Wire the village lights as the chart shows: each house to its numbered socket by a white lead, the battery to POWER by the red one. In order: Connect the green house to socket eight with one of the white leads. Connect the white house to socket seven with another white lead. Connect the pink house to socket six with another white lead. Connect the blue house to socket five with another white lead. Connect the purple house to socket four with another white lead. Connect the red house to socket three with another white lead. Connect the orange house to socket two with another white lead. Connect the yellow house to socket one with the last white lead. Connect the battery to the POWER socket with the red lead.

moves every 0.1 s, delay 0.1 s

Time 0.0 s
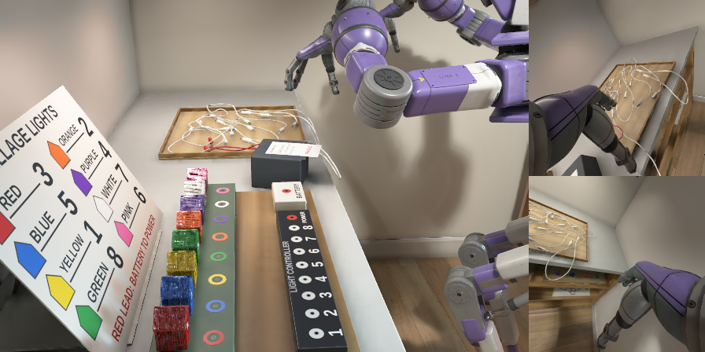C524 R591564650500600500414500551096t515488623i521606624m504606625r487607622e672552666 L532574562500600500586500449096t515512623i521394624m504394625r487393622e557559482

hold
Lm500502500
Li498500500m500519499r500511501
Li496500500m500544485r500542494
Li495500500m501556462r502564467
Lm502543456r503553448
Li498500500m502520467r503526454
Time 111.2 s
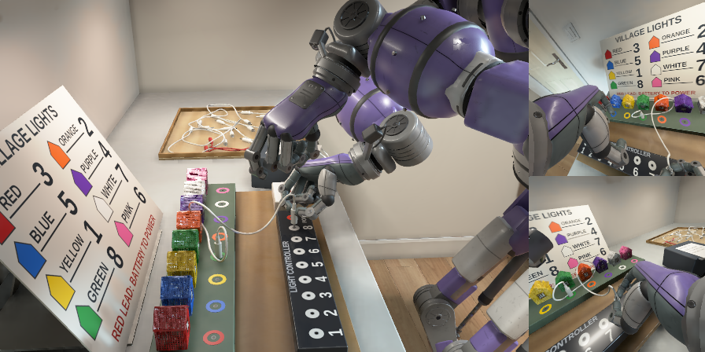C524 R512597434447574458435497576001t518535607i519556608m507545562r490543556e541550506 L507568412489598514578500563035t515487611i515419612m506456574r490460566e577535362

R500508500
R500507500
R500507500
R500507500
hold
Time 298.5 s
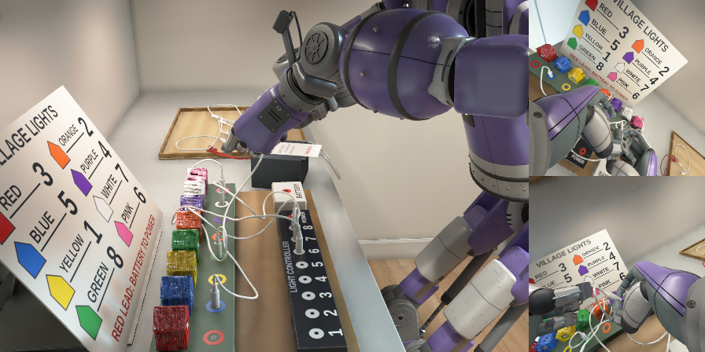C524 R492574446455558432416500555000t517537605i519555607m507545563r490543555e520559536 L494562441480547586568443547013t517473607i518433607m506456574r490460566e570523355

Rt503520488i504481487
hold
hold
L498512508502499501500
L496522515503498502500e486508505
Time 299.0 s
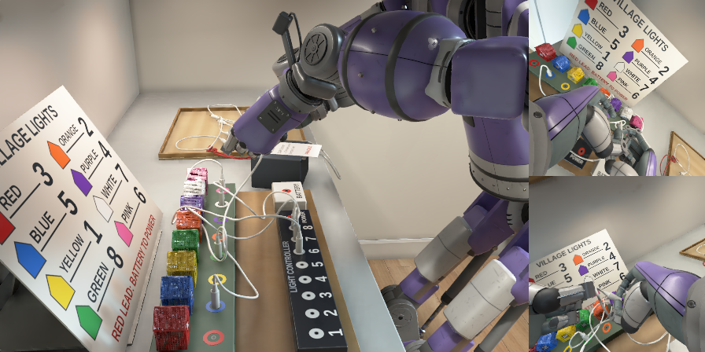C524 R493574446455558432416500555000t517537605i519556608m507545563r490543555e520559536 L494562441480547586568443547013t517473607i518433607m506456574r490460566e570523355

Ri504480486 L496522516
L497513510
L499507505
hold
hold
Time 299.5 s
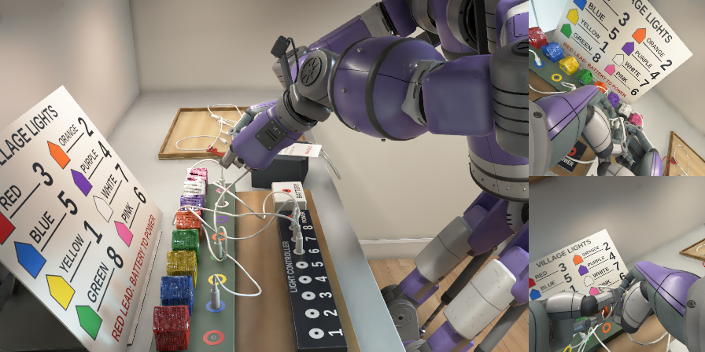C524 R493574446455558432416500555000t517537605i519555608m507545563r490543555e520559536 L492570447477544587568443547013t517473607i518433607m506456574r490460566e564526357

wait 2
Lt500496500i500504501
Lt500495500
L500500500501500500500i500505500
Li501506500
Lt500498500i501506500
Li501505500
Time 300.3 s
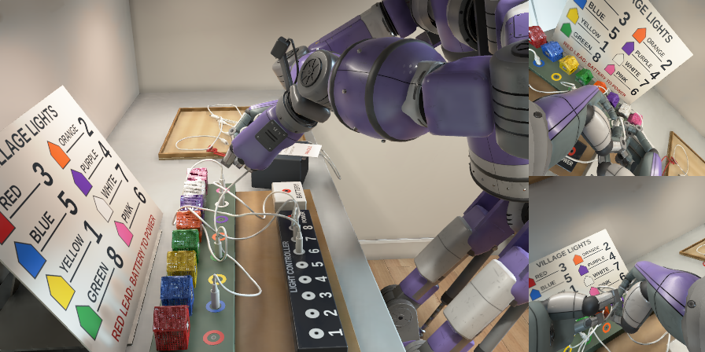C524 R493574446455558432416500555000t517537605i519555608m507545563r490543555e520559536 L492570447477544587568443546005t517468607i518439608m506456574r490460566e564526357

Lt500497500i500506500
Lt500502500i500506500
Lt500500499i500502499
Lt501490494i502510493m500500498r500500498
Lt503480490i504516488m500500497r500500497
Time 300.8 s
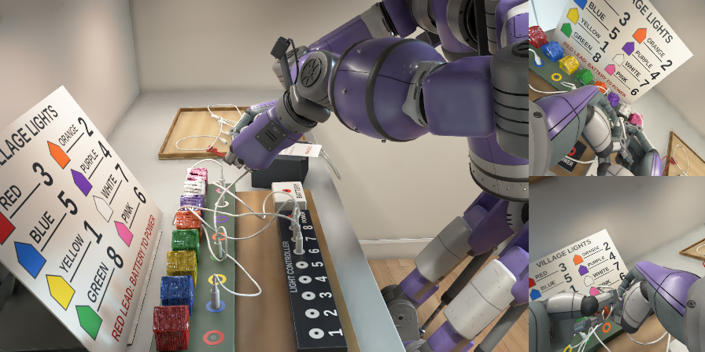C524 R493574446455558432416500555000t517537605i519555608m507545563r490543555e520559537 L492570447477544587568443546003t517469607i519445609m507456574r490460566e564526357

Lt503477487i505520485
Lm500500497r500500497
R500500500 Lm500500497r500500497
Lt503478486i505521484m500500497
Lm500500497r500500497
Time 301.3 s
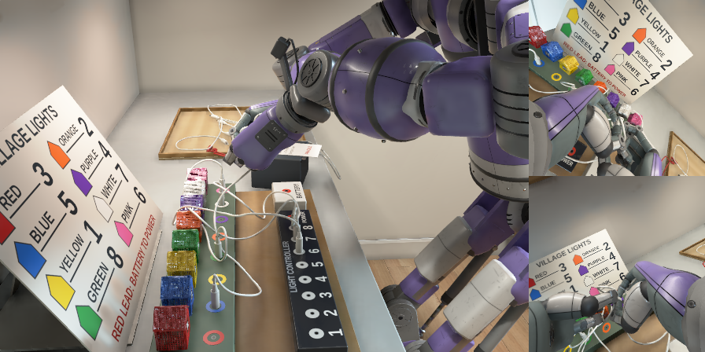C524 R493574446455558432416500555000t517537605i519555608m507545563r490543555e520559537 L492570447477544587568443546000t517466607i519445609m507456569r490459561e564526357

hold
Rt503519489i504481487 Lt503478486m500500497r500499497
Rt501508497i501493495m500499503r500499503
Rt498489505i498513503m500498507r500499505 Lm500500497r500499498
Rt497478506i497524504m500499507r500498510
Rt498475504i496527503r500498508
Rt499484502i498517501m500500506r500499505 Lt503478486m500499499r500499499
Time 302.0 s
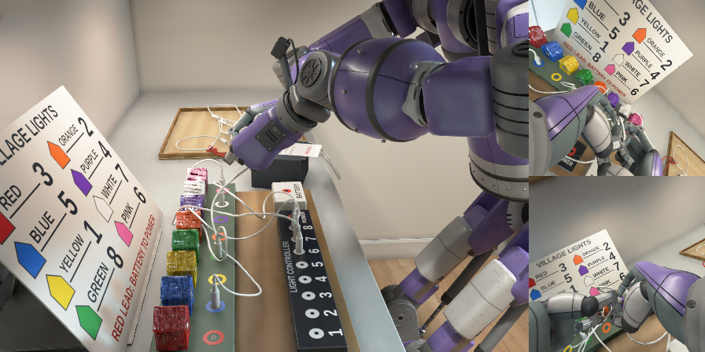C524 R493574446455558432416500555018t515524611i516571612m507543569r490541563e520559537 L492570447477544587568443546000t517465607i519445609m507456564r490458557e564526357

Rt500493500i499506500r500500502
Rt501498500
Ri500499500
hold
hold
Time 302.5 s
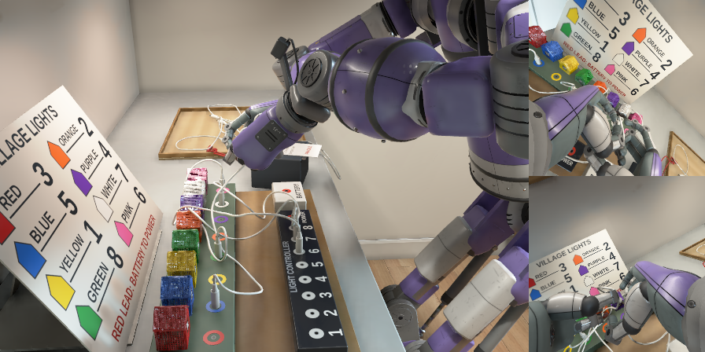C524 R493574446455558432416500555035t516512611i515582612m507543574r490541566e520559537 L492570447477544587568443546001t517465607i519445609m507455563r490457556e564526357

hold
R502497504 L499499498
R510489516 L495498492
R513485531503502498500e501494520 L491497484499500501500
R505492545509508494500e500490522 L490496478497500503500
R495500551514512490500e499489519 L491496475494500505500
R492505545514512490500e495483515 L495496479493501507500
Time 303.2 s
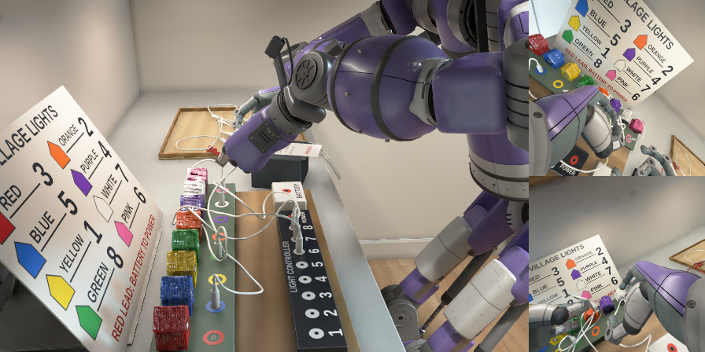C524 R496570458454563437419500559035t515512611i515581612m507543574r490541566e520556543 L489569441477545586569445547001t517465607i519445609m507455563r490457556e567525356

R492506538513511491500e484458513 L498496483493501508500
R493505535512511491500e480441511 L500496485493501508500
R493505545513515490500e485437513 L500496482491501509500
R494506554513518488500e494447517 L500495479489501511500
R494507560513521487500e500457520 L500495477488502513500
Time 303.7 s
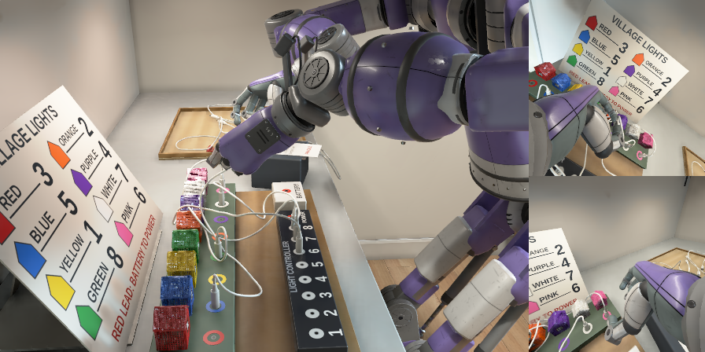C524 R492573480456582463433498574035t515512611i515581612m507543574r490541566e514536551 L487567431471553580576462552001t517465607i519445609m507455563r490457556e574523354

R493509559511522486500e505469521 L502496477488502513500
R491509558510523487500e508478521 L505498476488502512500
R490509559509524487500e510486521 L510502476488502511500
R489510559507526488500e512494524 L516507478489502508500
R489511559505526488500e512490521 L522511481490502505500
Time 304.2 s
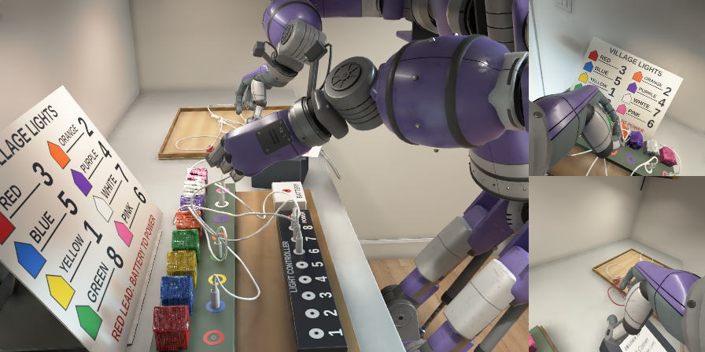C524 R488579515470595497469493595035t515512611i515581612m507543574r490541566e519520565 L490567417461562567584494554001t517465607i519445609m507455563r490457556e588521352

R489511559503527490500e511481518 L526514485492502501500
R489510558501527491500e512487518 L527516489494501499500
R488510561499529492500e513498518 L528518491495501498500
R489510562498529492500e515504520 L527517492495501497500
R489512562496529494500e514507518 L527519491495501497500
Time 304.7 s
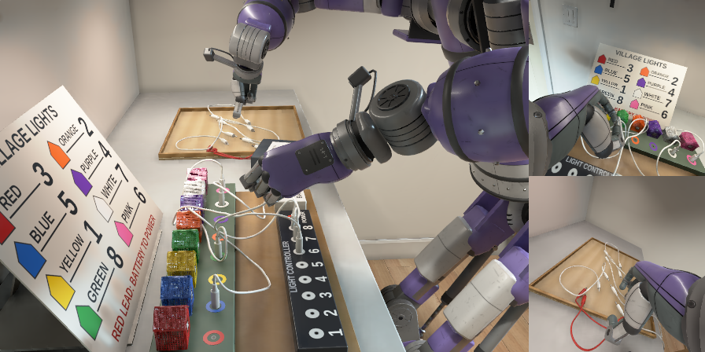C524 R484584543487599509512493599035t515512611i515581612m507543574r490541566e524516573 L502573411461569561585502553001t517465607i519445609m507455563r490457556e599518352

R489512562495529495500e512508514 L526520492496501497500
R490511561494529497500e510507511 L519523494497501498500
R491513559494528498500e506508506 L511527497
R495524541495520498500 L504527499
R498532520497510500500 L501522499
